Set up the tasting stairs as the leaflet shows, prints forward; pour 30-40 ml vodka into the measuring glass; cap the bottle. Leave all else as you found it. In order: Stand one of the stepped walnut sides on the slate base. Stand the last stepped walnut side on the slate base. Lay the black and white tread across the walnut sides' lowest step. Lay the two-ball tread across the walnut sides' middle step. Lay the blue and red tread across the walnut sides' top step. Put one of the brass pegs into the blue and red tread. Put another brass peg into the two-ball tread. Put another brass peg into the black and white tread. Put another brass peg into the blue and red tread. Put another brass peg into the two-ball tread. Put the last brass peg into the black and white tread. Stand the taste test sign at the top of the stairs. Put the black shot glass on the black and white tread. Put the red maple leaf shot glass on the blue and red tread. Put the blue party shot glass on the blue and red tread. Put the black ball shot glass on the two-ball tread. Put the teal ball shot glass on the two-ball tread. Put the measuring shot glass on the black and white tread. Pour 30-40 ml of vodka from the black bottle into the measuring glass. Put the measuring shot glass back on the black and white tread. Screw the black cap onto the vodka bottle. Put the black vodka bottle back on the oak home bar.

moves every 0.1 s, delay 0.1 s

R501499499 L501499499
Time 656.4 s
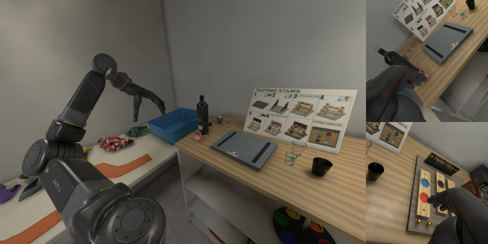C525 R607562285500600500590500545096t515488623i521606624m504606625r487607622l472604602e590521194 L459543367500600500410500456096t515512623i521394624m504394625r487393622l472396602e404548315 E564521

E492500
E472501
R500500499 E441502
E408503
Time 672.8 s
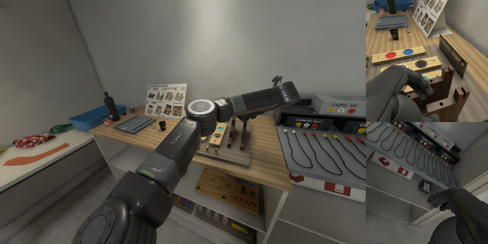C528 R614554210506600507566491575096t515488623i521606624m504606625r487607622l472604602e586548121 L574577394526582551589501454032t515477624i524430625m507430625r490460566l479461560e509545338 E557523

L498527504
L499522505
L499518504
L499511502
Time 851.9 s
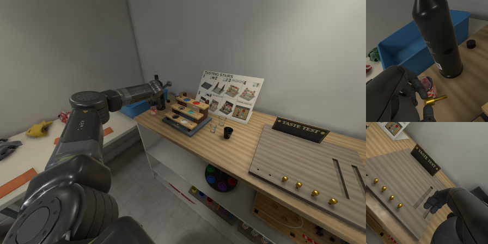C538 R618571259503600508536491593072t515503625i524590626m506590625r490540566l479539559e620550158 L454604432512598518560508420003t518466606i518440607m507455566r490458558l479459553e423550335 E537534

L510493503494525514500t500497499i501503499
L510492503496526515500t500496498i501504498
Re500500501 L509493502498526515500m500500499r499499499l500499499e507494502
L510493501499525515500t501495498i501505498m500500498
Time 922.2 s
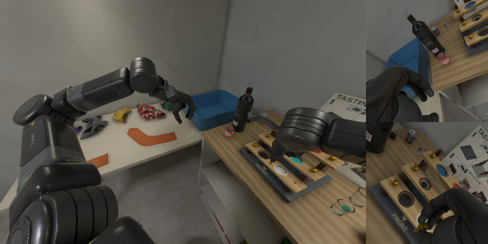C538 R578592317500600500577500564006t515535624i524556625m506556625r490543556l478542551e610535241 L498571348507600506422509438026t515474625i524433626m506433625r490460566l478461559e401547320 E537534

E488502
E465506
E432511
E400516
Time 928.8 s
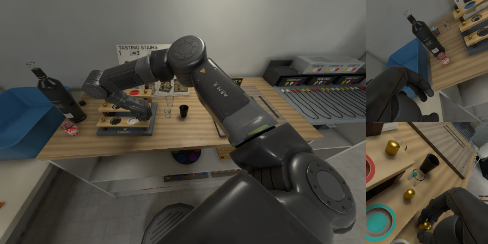C549 R455606347498600499596502529006t514535624i524556625m507554624r489543556l478542551e505535332 L384566265497600508534509406026t515474625i524433626m506433625r490460566l478461559e380543164 E466546

Rt502511496m499496498
Rt501503499i500499500m500498500
hold
hold
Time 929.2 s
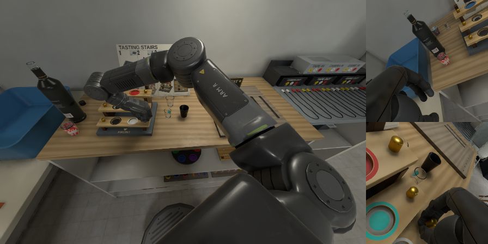C549 R455607347499600498596502529000t515542622i523552624m506552623r489543556l478542551e505536331 L384566265497600508534509406026t515474625i524433626m506433625r490460566l478461559e380543164 E466546

Rt500504499i499498499m500498499
R501500500
hold
R502501499i500498500m500498499
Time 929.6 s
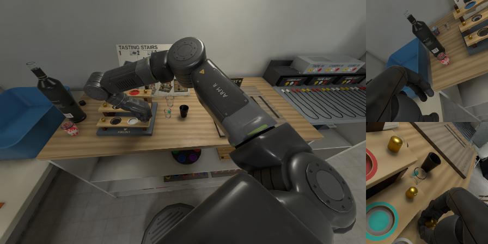C549 R455607347498600498596502529000t515541622i523552624m506552624r489543556l478542551e505536331 L384566265497600508534509406026t515474625i524433626m506433625r490460566l478461559e380543164 E466546

R502500499t501504499
hold
Rt501506498i499497499m500497499
Rt501507498
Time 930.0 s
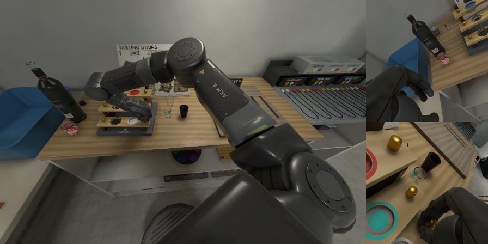C549 R455607347498600498596502529000t515541623i523552624m506552624r489543556l478542551e505536331 L384566265497600508534509406026t515474625i524433626m506433625r490460566l478461559e380543164 E466546

Rt501508497m500496498
Rt501503498i500500499m500500499r500499502l500499501
Rt500495501i500507501m500507501r500498506l500499503
Rt500489501i501511501m500511501r500499506l501497506
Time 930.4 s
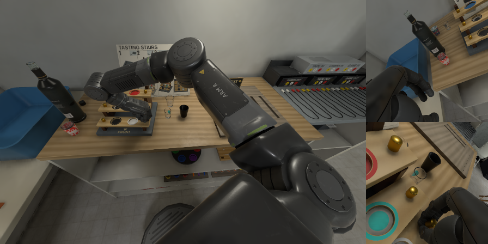C549 R455607347499600498596502529000t515542623i523552624m506552624r489543556l478541551e505536331 L384566265497600508534509406026t515474625i524433626m506433625r490460566l478461559e380543164 E466546

Rt499488502i501511502m500511502r500498508l501498507
Rt499490502i501511502m500509501l501499505
Rt500494501i501509501m500505501
Rt500498500i500508501l500500501
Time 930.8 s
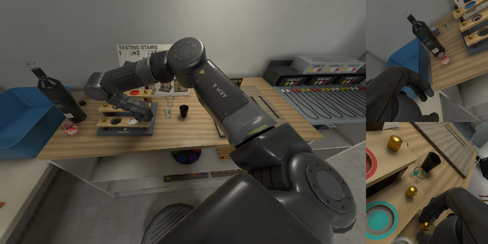C549 R455607347499600498596502529016t515531624i523560625m506563625r490540565l478539558e505536332 L384566265497600508534509406026t515474625i524433626m506433625r490460566l478461559e380543164 E466546

Rt500499500
hold
Rt500504499i500501500m500499499
Rt501510498i500498500m500496499r500501498l501501499
Rt501514496i500495499m500494498r500500497l501501497
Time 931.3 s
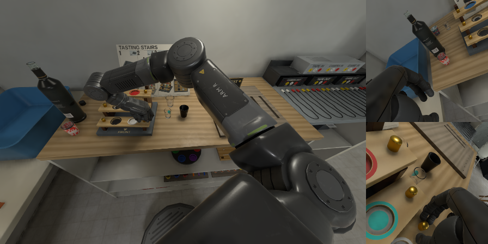C549 R455607347499600498596502529021t515529624i523565625m506565625r490540566l478539559e505536331 L384566265497600508534509406026t515474625i524433626m506433625r490460566l478461559e380543164 E466546

Rt501513497i500495499m500494498
Rt500494502i500500501m500502501r500500502l500500501
Rt499491502m500504502r500500502l500500502
Rt499490502i500502501
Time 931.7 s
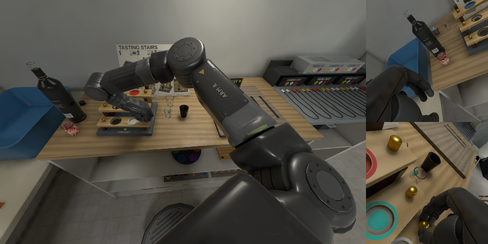C549 R455607347499600498596502529009t515537623i524562625m506560624r490540563l479540557e505536331 L384566265497600508534509406026t515474625i524433626m506433625r490460566l478461559e380543164 E466546

Rt500496501r500500501l500500501
Rt500497500i501505501m500503500
Rt500495500i501508501m500505500
Rt500494500i501509501m500506500
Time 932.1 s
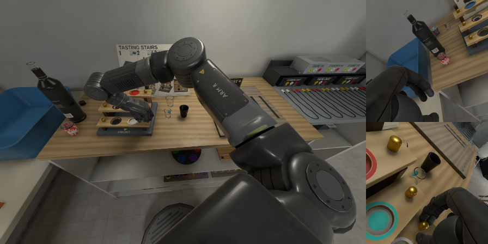C549 R455607347499600498596502529019t515529625i523562625m506564625r490540566l478539559e505536331 L384566265497600508534509406026t515474625i524433626m506433625r490460566l478461559e380543164 E466546

Rt500496500i501509501m500503500
R502500501t501500500i500508501m500501500
R502497501t500502500m500499500
R502492501i500506501
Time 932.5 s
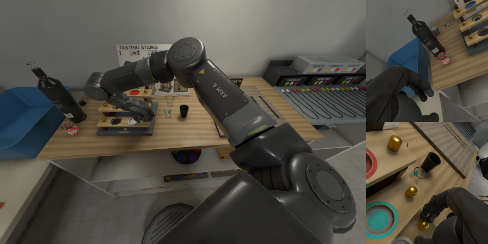C549 R455607347499600498596502529029t515524625i524567625m506568625r490540566l478539559e505536332 L384566265497600508534509406026t515474625i524433626m506433625r490460566l478461559e380543164 E466546

R501482500t500501500i500501500
R501476499i500496500e502484496
R502482499i500495499e501488497
R502492499
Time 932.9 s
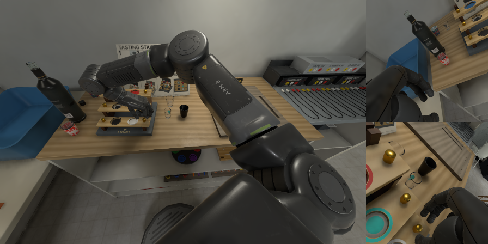C549 R455600346498600498596502529028t515526625i524570626m506568625r490540566l478539559e506532331 L384566264497600508534509406026t515474625i524433626m506433625r490460566l478461559e380543164 E466546

hold
hold
hold
hold
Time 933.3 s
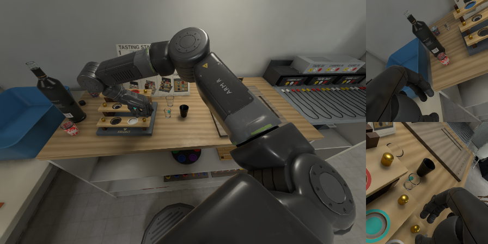C549 R455599346499600498596502529026t515526625i524567625m506568625r490540566l478539559e506531330 L384566265497600508534509406026t515474625i524433626m506433625r490460566l478461559e380543164 E466546

R510482506500497500500t500498500i500502500m500502500
R521468514500493500500
R533471523501489500500e533470504
R541486528500486500500e539474505
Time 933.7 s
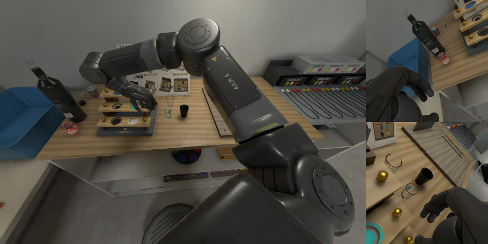C549 R459593349499600498594502534029t515525625i524569625m506569625r490540566l478539559e511527332 L385566264497600508534509406026t515474625i524433626m506433625r490460566l478461559e380543164 E466546

R545494531500484500500
R546498532500484500500
R545499532501484500500
R544500531501484500500
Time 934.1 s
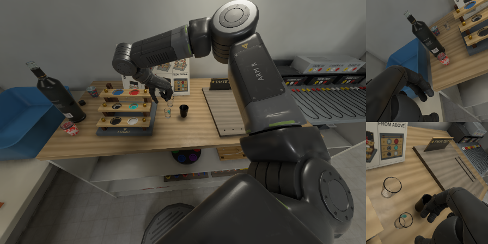C549 R478589364499600498583502555030t515524625i524569625m506569625r490540566l478539559e529520335 L384566264497600508534509406026t515474625i524433626m506433625r490460566l478461559e380543164 E466546

R545499532500483500500
R545499531500484500500
R545499531501484500500
R545500532501484500500e553518498
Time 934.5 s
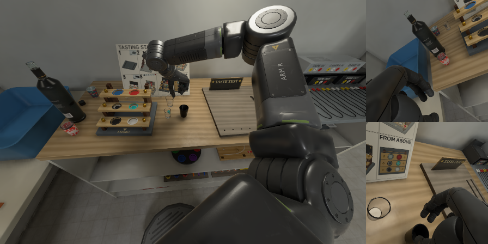C549 R496589377499600498568502574030t515524625i524569625m506569625r490540566l478539559e550521337 L384566264497600508534509406026t515474625i524433626m506433625r490460566l478461559e380543163 E466546

R545499532501484500500e552523496
R545500532501484500500e551526493
R544499531501484500500e544525491
R545500531501484500500e540521488
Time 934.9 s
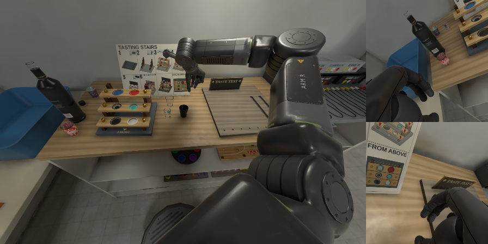C549 R515590391499600499548501588030t515524625i524569625m506569625r490540566l478539559e572530336 L384566264497600508534509406026t515474625i524433626m506433625r490460566l478461559e379543163 E466546

R545499531501484500500e535515486
R544499531501484500500
R544499531501485500500
R544500531501486500500
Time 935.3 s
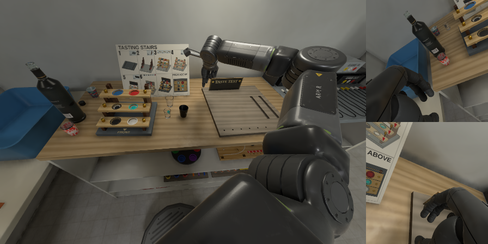C549 R533590404499600499527501596030t515524625i524569625m506569625r490540566l478539559e586537331 L384566264497600508534509406026t515474625i524433626m506433625r490460566l478461559e379543163 E466546

R544499532501486500500
R543499532500487500500
R544499532500487500500
R544499531501488500500e498502502
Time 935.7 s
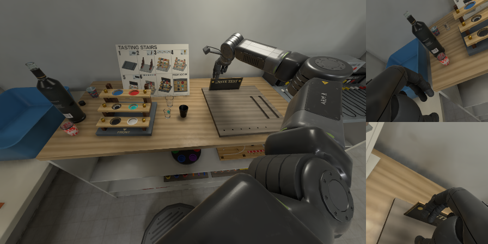C549 R549590416499600499510501599030t515524625i524569625m506569625r490540566l478539559e592542327 L384566264497600508534509406026t515474625i524433626m506433625r490460566l478461559e379543163 E466546

R544499531501488500500e492500505
R541500530501488500500e484501511
R532507524501491499500
R523512518501493499500
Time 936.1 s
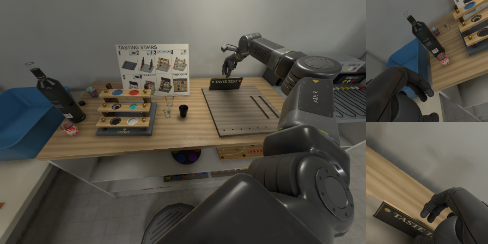C549 R569590431499600499491501600030t515524625i524569625m506569625r490540566l478539559e589542330 L384566264497600508534509406026t515474625i524433626m506433625r490460566l478461559e379543163 E466546

R512509509
hold
hold
R499498499
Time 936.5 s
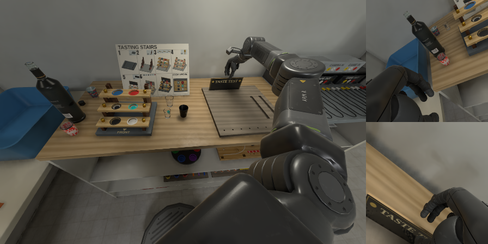C549 R574594434500600499486501599030t515524625i524569625m506569625r490540566l478539559e584545333 L384566264497600508534509406026t515474625i524433626m506433625r490460566l478461559e379543163 E466546

hold
hold
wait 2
R498498499
R497498499
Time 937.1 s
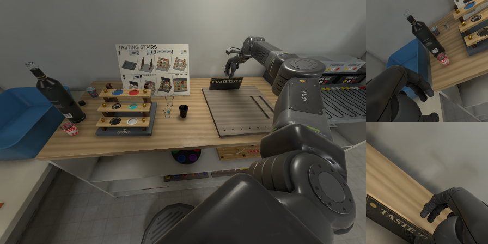C549 R574594434500600500487500599030t515524625i524569625m506569625r490540566l478539559e584545333 L384566264497600508534509406026t515474625i524433626m506433625r490460566l478461559e379543163 E466546

hold
hold
hold
R500508501497500499500
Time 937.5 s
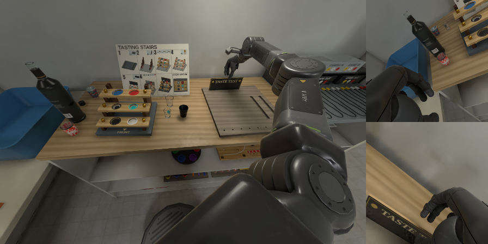C549 R573594434500600500487500599030t515524625i524569625m506569625r490540566l478539559e584545333 L384566264497600508534509406026t515474625i524433626m506433625r490460566l478461559e379543163 E466546

R499516502494501499500
R499519502494501499500
R499516501
R500512499498500500500
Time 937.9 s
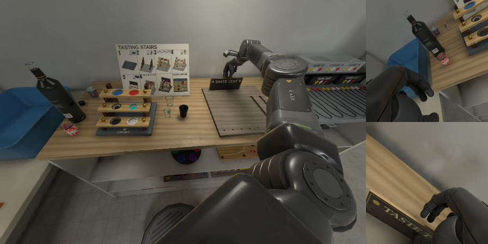C549 R573600435501600493487507599030t515524625i524569625m506569625r490540566l478539559e577547337 L384566264497600508534509406026t515474625i524433626m506433625r490460566l478461559e379543163 E466546

R500509498499500500500
R500505498
hold
hold
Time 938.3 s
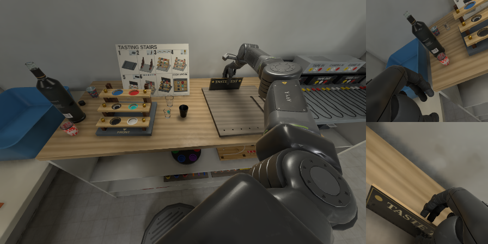C549 R573604435501600492487508599030t515524625i524569625m506569625r490540566l478539559e576549337 L384566264497600508534509406026t515474625i524433626m506433625r490460566l478461559e379543163 E466546

hold
Rt500506500i500496500m500495500
hold
Rt500506500i500496500m500495500
Rt500505500i500496500m500495500
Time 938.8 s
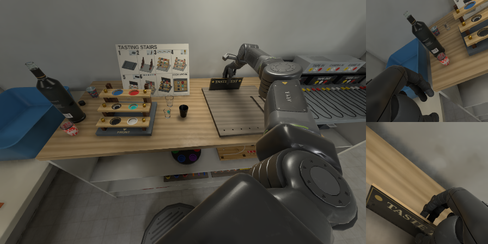C549 R573604435501600492487508599022t515529625i524566625m506565625r490540566l478539559e576549337 L384566264497600508534509406026t515474625i524433626m506433625r490460566l478461559e379543163 E466546

Rt500504500i500496500m500495500
Rt500505500i500496500m500495500
Rt500505500i500496500m500495500
Rt500505500i500496500m500495500
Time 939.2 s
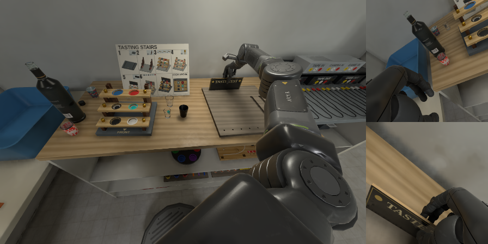C549 R573604435501600492487508599012t515534625i524562625m506560625r490540566l478539559e576549337 L384566264497600508534509406026t515474625i524433626m506433625r490460566l478461559e379543163 E466546

Rt500505500i500496500m500495500
Rt500505500i500495500m500495500
Rt500505500i500495500m500495500
Rt500500499i500495500m500500499
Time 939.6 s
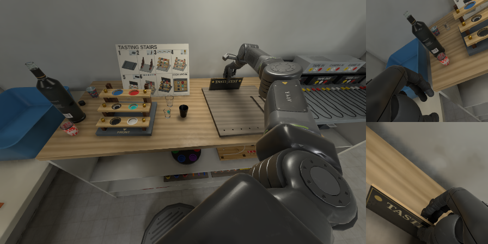C549 R573604435501600492487508599002t515539625i524556625m506555626r490540566l478539559e576549337 L384566264497600508534509406026t515474625i524433626m506433625r490460566l478461559e379543163 E466546

Rt500500499i500495500
Rt500508497i499499499m500496498
Rt501516496i499497498m500493498r500500498l501500498
Rt502521493i498494497m499490497r500500497
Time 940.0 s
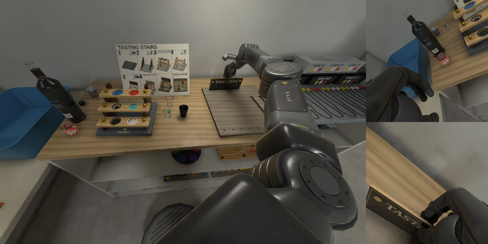C549 R573604435501600492487508599001t515538625i524554626m506554625r490540566l478539559e576549337 L384566264497600508534509406026t515474625i524433626m506433625r490460566l478461559e379543163 E466546

R499495499t502520493i498492497m499490496l501501497
R499488500m499489495r500500497
R500482500t502518493r500500497l501500498
R499479500l500500498
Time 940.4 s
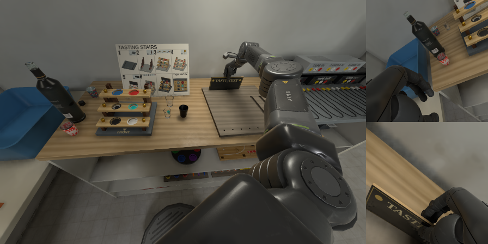C549 R573601435501600492487508599000t515540625i523554625m507554626r490540562l479540556e576549337 L384566264497600508534509406026t515474625i524433626m506433625r490460566l478461559e379543163 E466546

R497478498m498489494r500500497l500500498
R492477496501501500500
R483479493503501500500r500501497l500501498
R470484487504500500500e526486484
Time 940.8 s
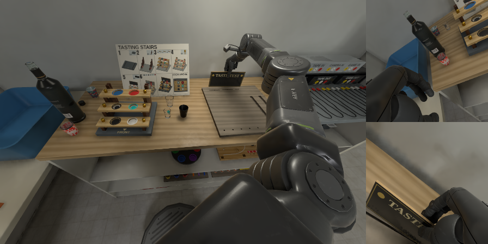C549 R571592434501600493488507599000t515540625i523555625m506553626r490540559l479540554e577545337 L384566264497600508534509406026t515474625i524433626m506433625r490460566l478461559e379543163 E466546

R461488483505500500500e524488486
R454489480506501501500m500490495r500501498l500501498e520491487
R451489479506501501500e514495490
R449488478506501501500e508495494
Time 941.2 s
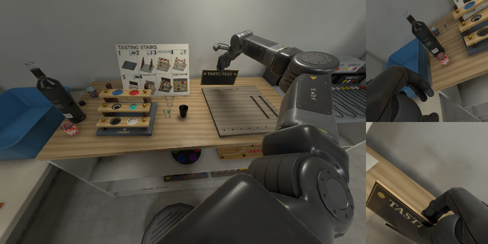C549 R554588428500600501489499599000t515540625i523555625m506553626r490541557l478542552e586540331 L384566264497600508534509406026t515474625i524433626m506433625r490460566l478461559e379543163 E466546

R450487479506501501500r500502499e502493497
R449488479506501501500
R449488479506500501500
R449488479506500501500
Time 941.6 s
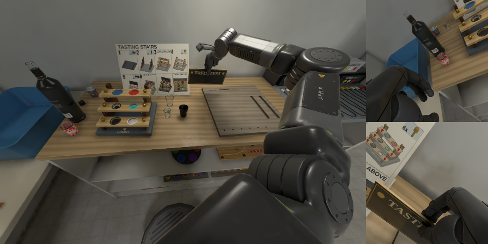C549 R534583419500599510490490599000t515540625i523555625m507553626r490543556l478542551e588538329 L384566264497600508534509406026t515474625i524433626m506433625r490460566l478461559e379543163 E466546

R451489479506501500500e486490506
R450489478507501500500e481485507
R450488479507501501500
R450489479506501501500
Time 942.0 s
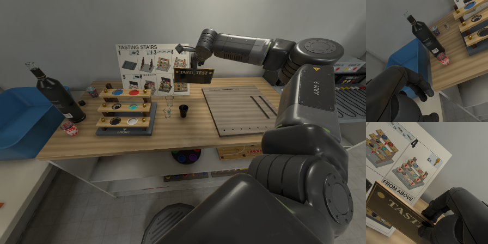C549 R513578411499598520491480598000t515540625i523555625m507553626r490543556l478542551e582533332 L384566264497600508534509406026t515474625i524433626m506433625r490460566l478461559e379543163 E466546

R449489479506501501500m498489494
R451489480506501500500e469486508
R451488480506500500500e466485507
R451488479506501500500e463486506
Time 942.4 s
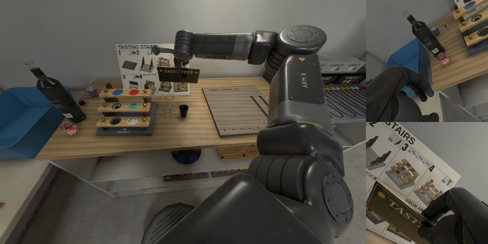C549 R492574403499596529493471595000t515540625i523555626m506553626r490543556l478542551e571528335 L384566264497600508534509406026t515474625i524433626m506433625r490460566l478461559e380543163 E466546

R451489478507501501500e460488505
R451489479507501501500e457488503
R451488480507501501500e454489501
R452489480506501500500e454492499
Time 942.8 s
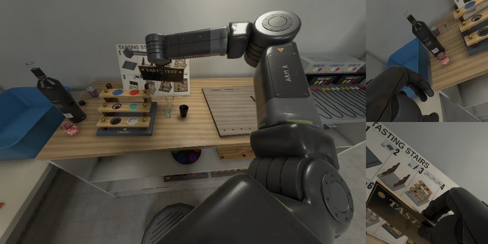C549 R472570394498592538495462592000t515540625i523555626m506553625r490543556l478542551e554523338 L384566264497600508534509406026t515474625i524433626m506433625r490460566l478461559e380543163 E466546

R452490479506500500500e452493496
R451489479507500501500e451493493
R451488479507501501500
R452488479507501501500
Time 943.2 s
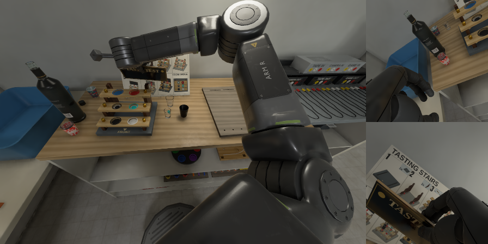C549 R451565386498588547496453588000t515540625i523555626m506553625r490543556l478542551e534520336 L384566264497600508534509406026t515474625i524433626m506433625r490460566l478461559e380543164 E466546

R454491480507501500500
R461496484506501501500t501517493e457504486
R473503488504500501500e470504489
R487504493e483503494
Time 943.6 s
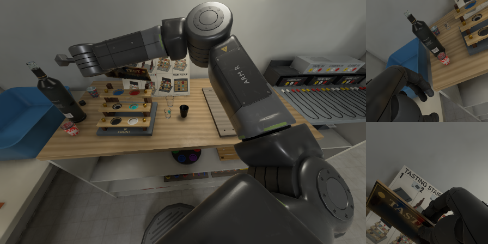C549 R433563379498584554498446584000t515540625i523555625m506553625r490543556l478542551e515520331 L384566264497600508534509406026t515474625i524433626m506433625r490460566l478461559e380543164 E466546

R498500498
hold
R502499500500500500500
hold
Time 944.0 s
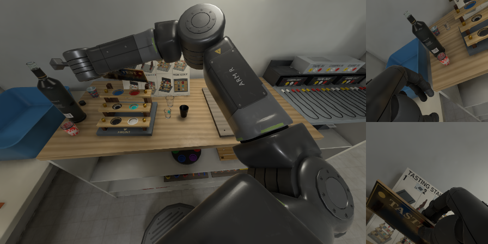C549 R431564378498583555497445583000t515540625i523555625m506553625r490543556l478542551e511521329 L385566265497600508534509406026t515474625i524433626m506433625r490460566l478461559e380543164 E466546

hold
R501501500500498499500
R502503500499495498500
R502505500499494497500
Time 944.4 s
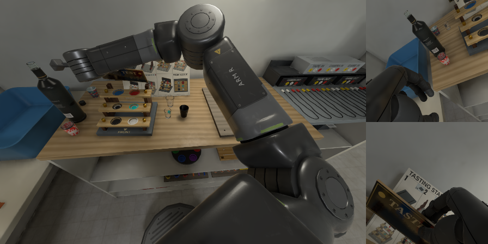C549 R430565378498584555495445583000t515540625i523555625m506553625r490543556l478542551e511521329 L384566265497600508534509406026t515474625i524433626m506433625r490460566l478461559e380543164 E466546

R502504500499495497500
R501502500499497498500
hold
hold
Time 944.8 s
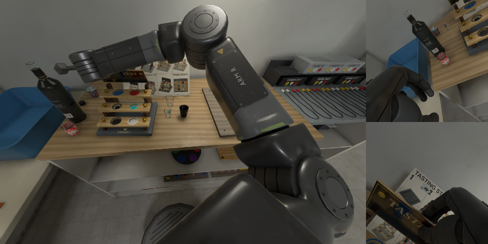C549 R430566378498584553488447584000t515540625i523555625m506553625r490543556l478542551e513522330 L384566265497600508534509406026t515474625i524433626m506433625r490460566l478461559e380543164 E466546

hold
Rt500517494i499493497m499489493
hold
R503499500
R504499500
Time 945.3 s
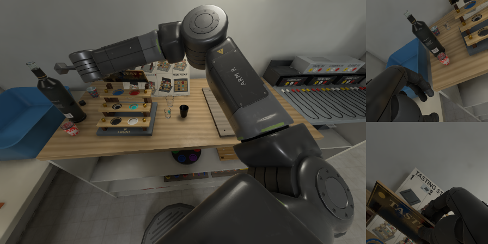C549 R430566378498585553488447584000t515539625i524554625m505552625r490543556l478542551e513522330 L384566265497600508534509406026t515474625i524433626m506433625r490460566l478461559e380543164 E466546

hold
hold
hold
R501501501499499501500
R501504501498498502500
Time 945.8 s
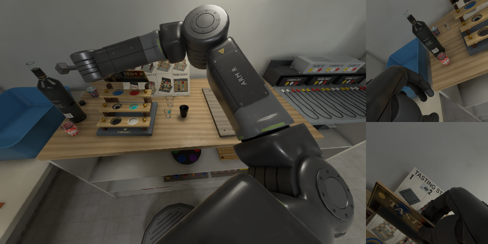C549 R431566378498585553488447584000t514539625i524554625m504552625r490543556l478542551e513522331 L384566265497600508534509406026t515474625i524433626m506433625r490460566l478461559e380543164 E466546

R502505500498498502500
R502503498
R502502497
R501501496
